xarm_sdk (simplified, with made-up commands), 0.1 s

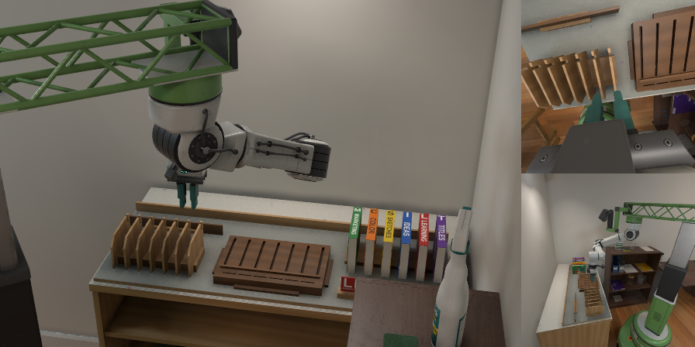R 460 373 207, 1 2 -100, 80 -60 -1, 20. Base. Camera -151 -1291 1260, 39 79 -48, 89 -45 0
arm.set_servo_cartesian([460.3, 372.5, 207.3, -179.4, -1.3, 53.2])
arm.set_gripper_position(182)
base.move(0.0, 0.0, 0.0)

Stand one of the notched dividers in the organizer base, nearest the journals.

arm.set_servo_cartesian([457.9, 363.2, 203.9, -180.1, 0.6, 52.7])
